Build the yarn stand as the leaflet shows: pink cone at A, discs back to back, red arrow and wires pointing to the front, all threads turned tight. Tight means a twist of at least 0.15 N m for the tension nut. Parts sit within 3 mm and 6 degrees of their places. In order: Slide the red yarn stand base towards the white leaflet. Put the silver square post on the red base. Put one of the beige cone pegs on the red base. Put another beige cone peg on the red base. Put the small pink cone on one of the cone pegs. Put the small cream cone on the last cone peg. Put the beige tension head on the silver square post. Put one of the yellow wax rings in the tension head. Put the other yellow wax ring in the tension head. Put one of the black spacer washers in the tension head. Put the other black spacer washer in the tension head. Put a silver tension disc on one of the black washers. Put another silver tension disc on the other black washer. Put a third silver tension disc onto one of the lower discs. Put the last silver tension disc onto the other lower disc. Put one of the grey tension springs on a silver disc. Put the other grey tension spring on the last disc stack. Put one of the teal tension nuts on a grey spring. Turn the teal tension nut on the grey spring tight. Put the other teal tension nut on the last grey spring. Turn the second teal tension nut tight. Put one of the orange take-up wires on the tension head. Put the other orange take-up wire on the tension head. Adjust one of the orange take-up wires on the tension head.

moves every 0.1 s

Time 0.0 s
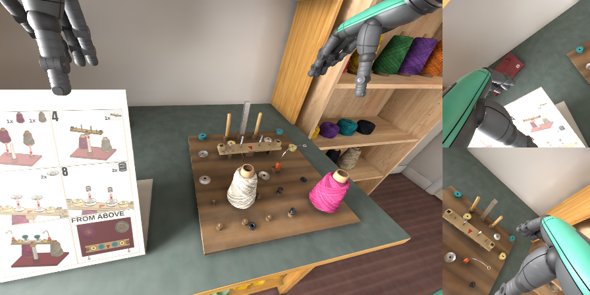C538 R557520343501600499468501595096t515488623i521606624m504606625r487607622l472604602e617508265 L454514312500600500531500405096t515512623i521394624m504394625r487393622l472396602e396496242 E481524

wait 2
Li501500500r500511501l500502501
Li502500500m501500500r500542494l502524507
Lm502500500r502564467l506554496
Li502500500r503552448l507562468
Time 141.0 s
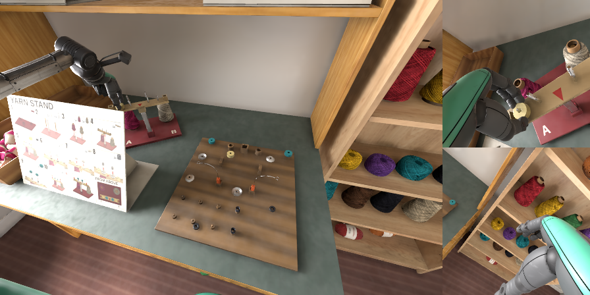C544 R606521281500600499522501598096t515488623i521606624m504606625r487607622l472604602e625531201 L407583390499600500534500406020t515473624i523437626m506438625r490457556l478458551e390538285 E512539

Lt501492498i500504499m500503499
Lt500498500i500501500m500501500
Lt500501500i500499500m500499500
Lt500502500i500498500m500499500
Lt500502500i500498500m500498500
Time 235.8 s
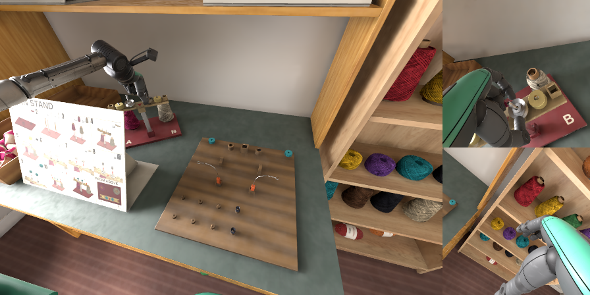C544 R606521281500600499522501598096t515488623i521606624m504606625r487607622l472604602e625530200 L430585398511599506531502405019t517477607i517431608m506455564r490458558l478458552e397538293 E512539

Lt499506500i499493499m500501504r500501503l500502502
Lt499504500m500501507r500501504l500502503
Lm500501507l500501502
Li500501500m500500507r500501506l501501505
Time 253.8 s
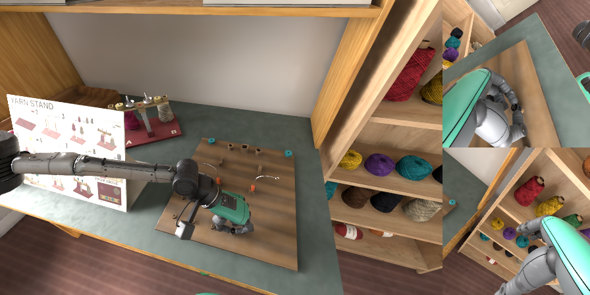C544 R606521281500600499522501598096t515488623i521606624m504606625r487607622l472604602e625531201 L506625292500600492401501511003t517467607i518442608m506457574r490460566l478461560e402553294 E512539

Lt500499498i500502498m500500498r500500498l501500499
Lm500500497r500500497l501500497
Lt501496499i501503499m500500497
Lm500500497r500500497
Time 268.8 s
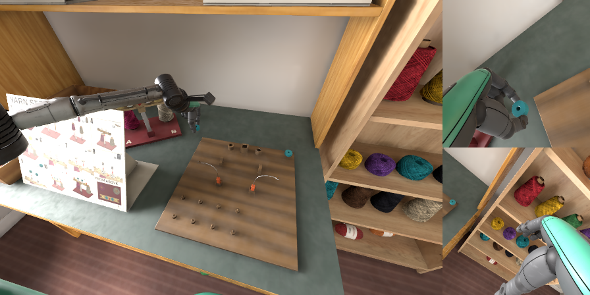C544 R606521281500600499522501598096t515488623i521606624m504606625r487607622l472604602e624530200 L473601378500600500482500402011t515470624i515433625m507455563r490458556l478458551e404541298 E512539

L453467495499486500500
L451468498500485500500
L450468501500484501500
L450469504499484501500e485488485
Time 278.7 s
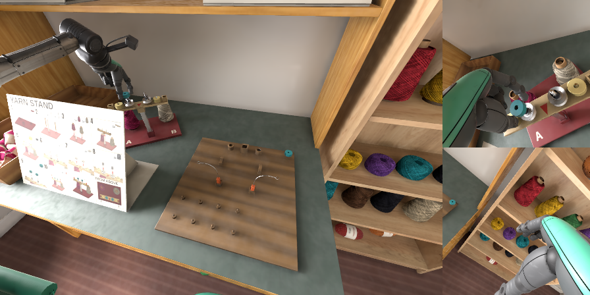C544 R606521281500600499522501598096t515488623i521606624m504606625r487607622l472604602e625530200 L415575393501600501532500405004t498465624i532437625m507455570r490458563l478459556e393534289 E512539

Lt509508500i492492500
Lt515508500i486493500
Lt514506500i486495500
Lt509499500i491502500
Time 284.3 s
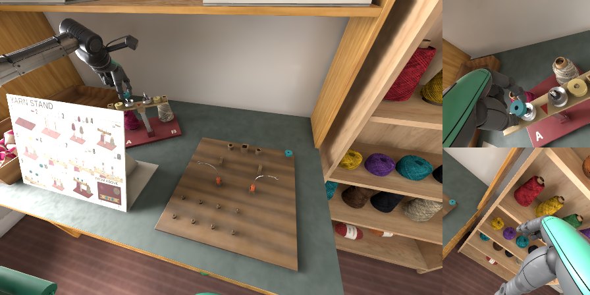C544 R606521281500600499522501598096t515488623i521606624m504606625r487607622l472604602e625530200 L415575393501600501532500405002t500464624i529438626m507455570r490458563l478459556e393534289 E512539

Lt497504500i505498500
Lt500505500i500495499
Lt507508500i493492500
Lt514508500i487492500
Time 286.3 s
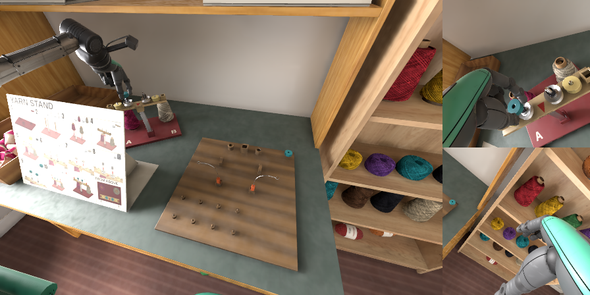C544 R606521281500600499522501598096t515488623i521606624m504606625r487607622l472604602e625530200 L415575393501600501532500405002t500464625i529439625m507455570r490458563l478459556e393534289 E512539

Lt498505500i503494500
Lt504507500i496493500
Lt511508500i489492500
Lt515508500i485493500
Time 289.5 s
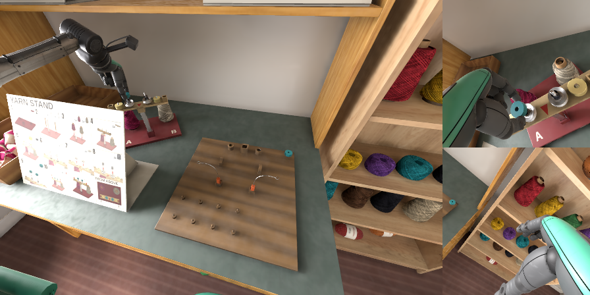C544 R606521281500600499522501598096t515488623i521606624m504606625r487607622l472604602e625530200 L415575393501600501532500405010t510469624i518433625m507455570r490458563l478459556e393534289 E512539

Lt498484497i504515496
Lt499483497i503516496
Lt501483497i502516496
Lt503483498
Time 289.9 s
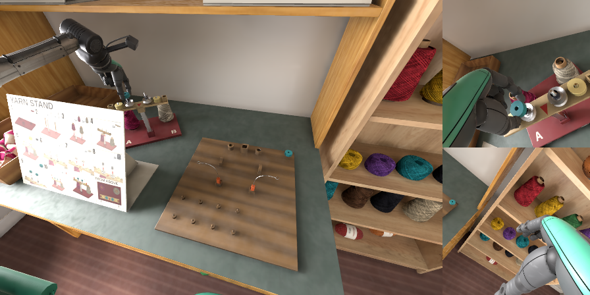C544 R606521281500600499522501598096t515488623i521606624m504606625r487607622l472604602e625530200 L415575393501600501532500405005t503466624i525437625m507455570r490458563l478459556e393534289 E512539

Lt498498500i504503500
Lt496501500i504500500
Lt496503500i505498500
Lt499505500i501496500
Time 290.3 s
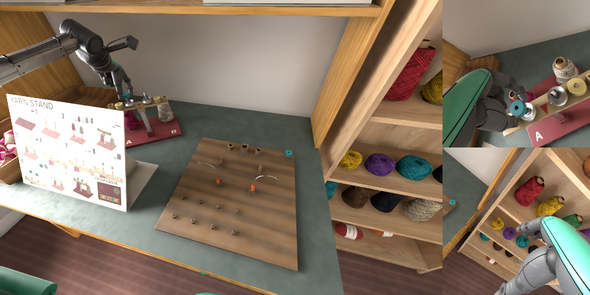C544 R606521281500600499522501598096t515488623i521606624m504606625r487607622l472604602e625530200 L415575393501600501532500405005t498466624i532437625m507455570r490458563l478459556e393534289 E512539

Lt506507500i495493500
Lt513508500i488492500
Lt515507500i485494500
Lt511502500i489499500
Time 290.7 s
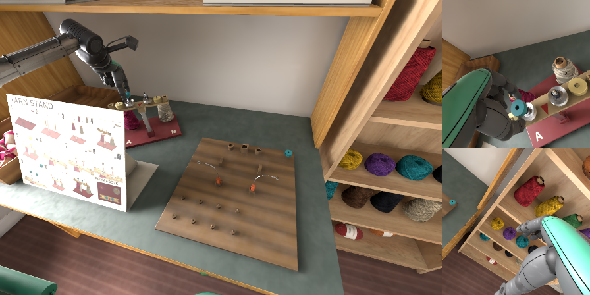C544 R606521281500600499522501598096t515488623i521606624m504606625r487607622l472604602e625530200 L415575393501600501532500405017t512474625i518429625m507455570r490458563l478459556e393534289 E512539

Lt506494499i495507499
Lt503486497i500514497
Lt502484497i501516497
Lt498487497i502514497
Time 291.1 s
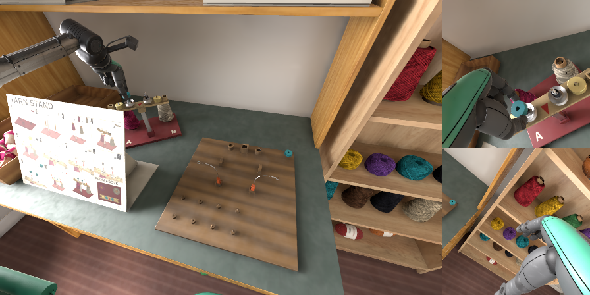C544 R606521281500600499522501598096t515488623i521606624m504606625r487607622l472604602e625530200 L415575393501600501532500405011t515470624i515433625m507455570r490458563l478459556e393534289 E512539

Lt497487497i503514497
Lt497486497i504514496
Lt497485497i504515496
Lt498484497i505515496
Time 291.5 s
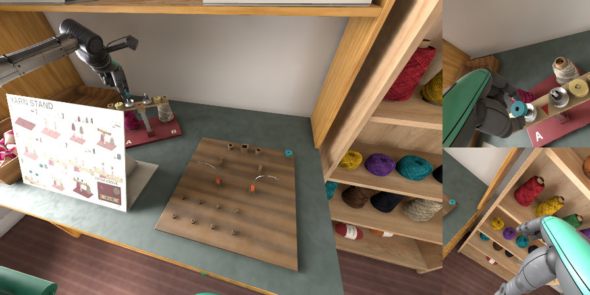C544 R606521281500600499522501598096t515488623i521606624m504606625r487607622l472604602e625530200 L415575393501600501532500405010t510469625i518433626m507455570r490458563l478459556e393534289 E512539

Lt498483497i504516496
Lt500483497i503516496
Li500516495
Lt504484497
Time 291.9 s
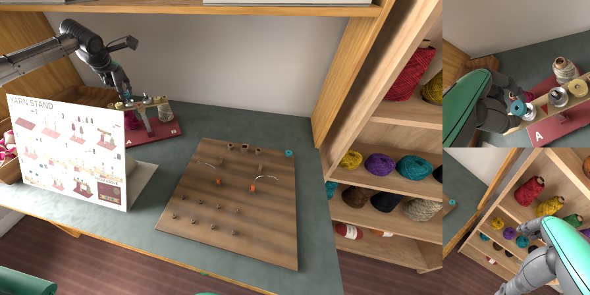C544 R606521281500600499522501598096t515488623i521606624m504606625r487607622l472604602e625530200 L415575393501600501532500405003t502464624i527437626m507455570r490458563l478459556e393534289 E512539

Lt497500500i503501500
Lt496503500i505498500
Lt497505501i503497500
Lt503507501i498494500
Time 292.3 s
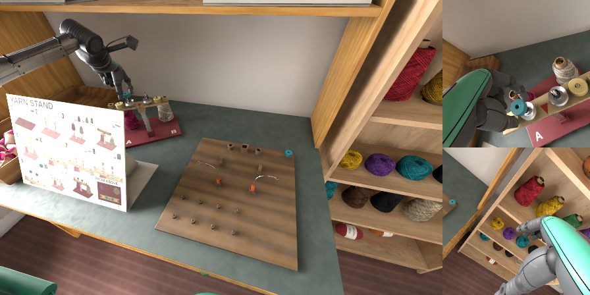C544 R606521281500600499522501598096t515488623i521606624m504606625r487607622l472604602e625530200 L415575393501600501532500405007t498467625i532436625m507455570r490458563l478459556e393534289 E512539

Lt510508500i490492500
Lt516507500i486493500
Lt513504499i487497500
Lt508497499i493504499
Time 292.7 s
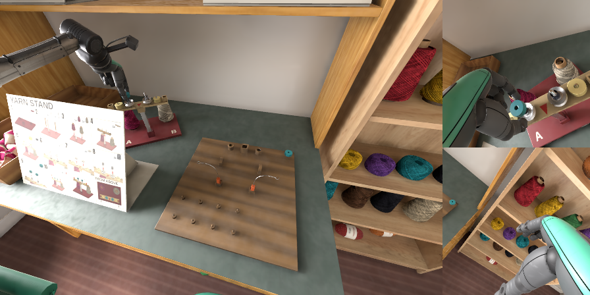C544 R606521281500600499522501598096t515488623i521606624m504606625r487607622l472604602e625530200 L415575393501600501532500405017t514474625i517428625m507455570r490458563l478459556e393534289 E512539

Lt504489498i498512498
Lt502485497i501516497
Lt498486497i502514497
hold
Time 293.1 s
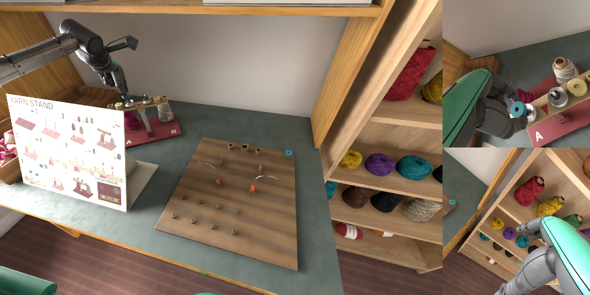C544 R606521281500600499522501598096t515488623i521606624m504606625r487607622l472604602e625530200 L415575393501600501532500405011t514470624i516433625m507455570r490458563l478459556e393534289 E512539

Lt497486496i503514496
Lt497486496i504514496
Lt497485497i504515496
Lt498484497i505515496
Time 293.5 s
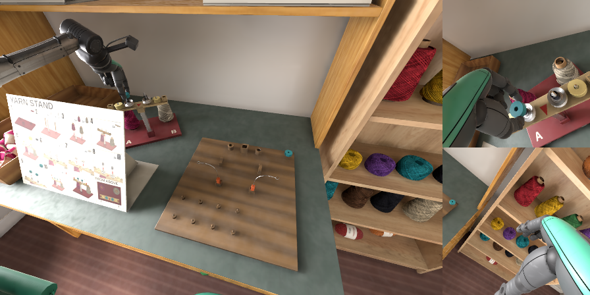C544 R606521281500600499522501598096t515488623i521606624m504606625r487607622l472604602e625530200 L415575393501600501532500405009t509469624i520434625m507455570r490458563l478459556e393534289 E512539

Lt499483497i503516496
Lt501483497i502515496
Lt503484498i499515496
Lt497499501i503501500
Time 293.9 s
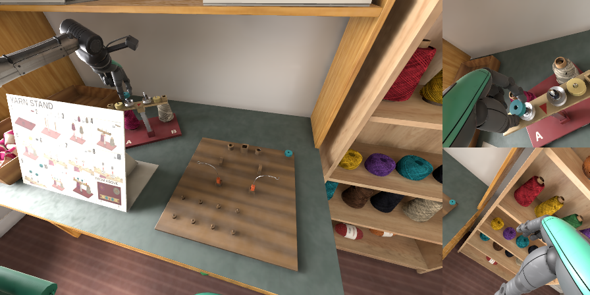C544 R606521281500600499522501598096t515488623i521606624m504606625r487607622l472604602e625530200 L415575393501600501532500405001t501463624i528439625m507455570r490458563l478459556e393534289 E512539

Lt496503500i504498500
Lt497504500i504497500
Lt501506500i501495500
Lt507508500i493493500
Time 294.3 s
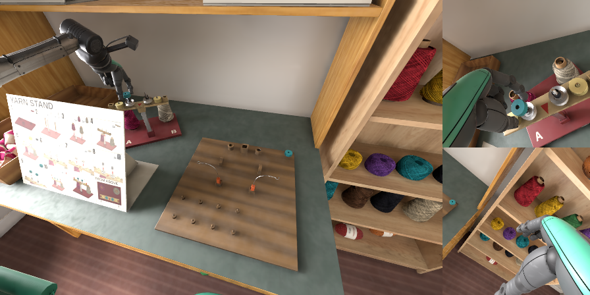C544 R606521281500600499522501598096t515488623i521606624m504606625r487607622l472604602e625530200 L415575393501600501532500405007t499468624i531435625m507455570r490458563l478459556e393534289 E512539

Lt514508500i487492500
Lt515506500i485494500
Lt511500500i491501500
Lt505492499i496509499
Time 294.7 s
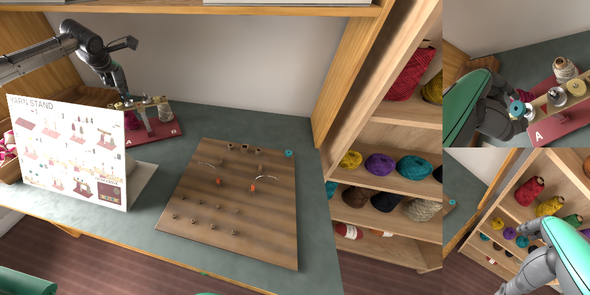C544 R606521281500600499522501598096t515488623i521606624m504606625r487607622l472604602e625530200 L415575393501600501532500405016t515473625i516429625m507455570r490458563l478459556e393534289 E512539

Lt502486497i500515497
Lt498486497i502515497
hold
Lt497487497i503514497
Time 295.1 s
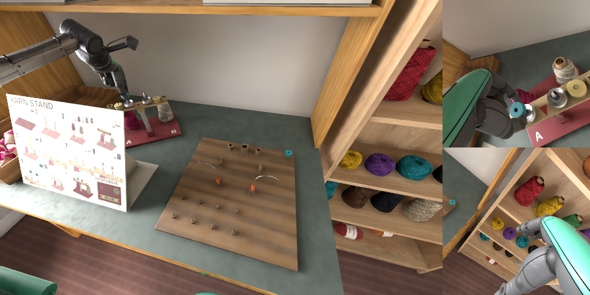C544 R606521281500600499522501598096t515488623i521606624m504606625r487607622l472604602e625530200 L415575393501600501532500405011t514470624i516433625m507455570r490458563l478459556e393534289 E512539

Lt498486496i504514496
Lt498485497i504514496
Lt498484497i504514496
Lt499483497i503514496
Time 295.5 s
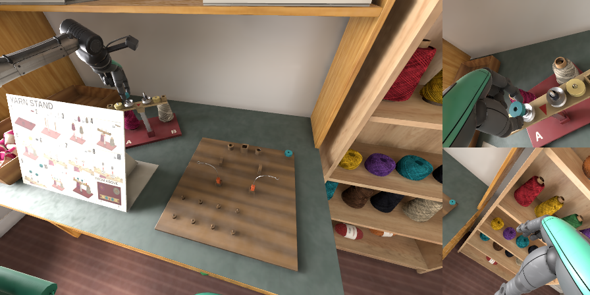C544 R606521281500600499522501598096t515488623i521606624m504606625r487607622l472604602e625530200 L415575393501600501532500405007t506467624i522436625m507455570r490458563l478459556e393534289 E512539

Lt500483497i502515496
hold
Lt497499500i503502500
Lt497502501i504499500
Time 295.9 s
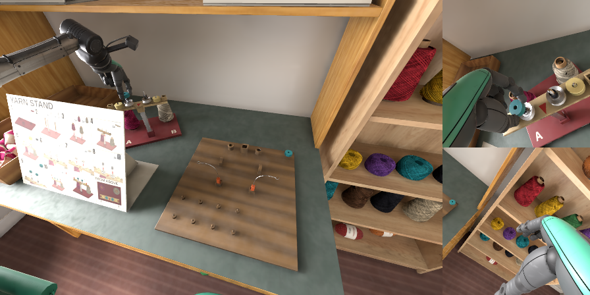C544 R606521281500600499522501598096t515488623i521606624m504606625r487607622l472604602e625530200 L415575393501600501532500405002t501464624i528439625m507455570r490458563l478459556e393534289 E512539

Lt496503501i505497500
Lt498504500i502496500
Lt504506500i496494500
Lt511508500i489493500
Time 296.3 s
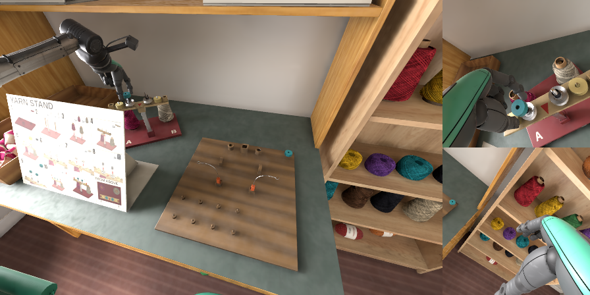C544 R606521281500600499522501598096t515488623i521606624m504606625r487607622l472604602e625530200 L415575393501600501532500405010t501469625i529433625m507455570r490458563l478459556e393534289 E512539

Lt516507500i486494500
Lt513503499i489498499
Lt507496499i494505499
Lt503488498i499512498
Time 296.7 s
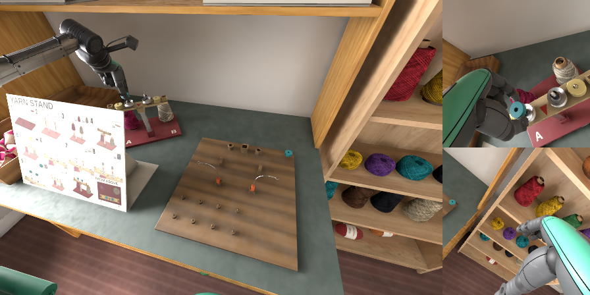C544 R606521281500600499522501598096t515488623i521606624m504606625r487607622l472604602e625530200 L415575393501600501532500405013t515472624i516432625m507455570r490458563l478459556e393534289 E512539

Lt501485497i501515497
Lt498487497i502514497
Lt497487497
Li504513497
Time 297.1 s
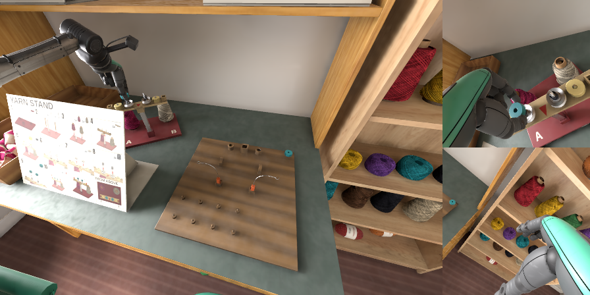C544 R606521281500600499522501598096t515488623i521606624m504606625r487607622l472604602e625530200 L415575393501600501532500405010t513469625i516434625m507455570r490458563l478459556e393534289 E512539

Lt497486496i504513496
Lt497485496i504513496
Lt498485497i503514496
Lt499484498i503513497
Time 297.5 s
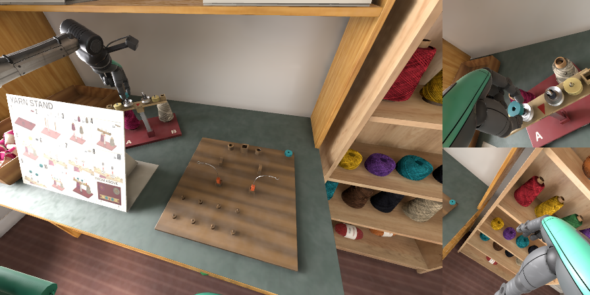C544 R606521281500600499522501598096t515488623i521606624m504606625r487607622l472604602e625530200 L415575393501600501532500405004t506465624i523438625m507455570r490458563l478459556e393534289 E512539

Li502513497
Lt502486498i500512497
Lt496502501i504497501
Lt492508501i507489503
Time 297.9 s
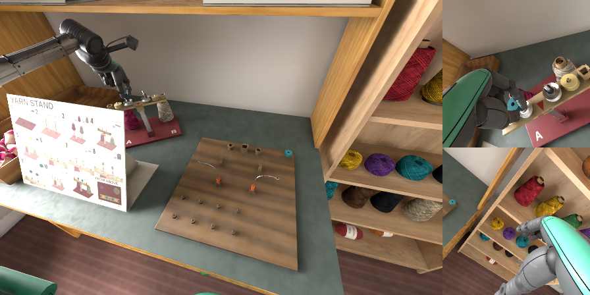C544 R606521281500600499522501598096t515488623i521606624m504606625r487607622l472604602e625530200 L415575393501600501532500405000t503460624i527445624m507455570r490458563l478459556e393534289 E512539

L499501501t493510501i507488503
L500501500t500508500i500491501
Lt509509500i492492500
Lt515508500i486492500
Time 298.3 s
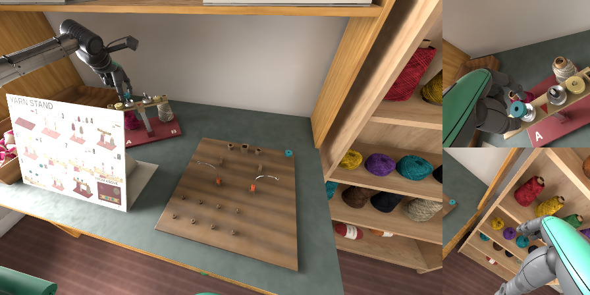C544 R606521281500600499522501598096t515488623i521606624m504606625r487607622l472604602e625530200 L415575393501600501532500405012t504470625i526431626m507455570r490458563l478459556e393534289 E512539

Lt514506499i486495499
Lt509499499i492502499
Lt504491498i497510498
Lt502485497i501516497
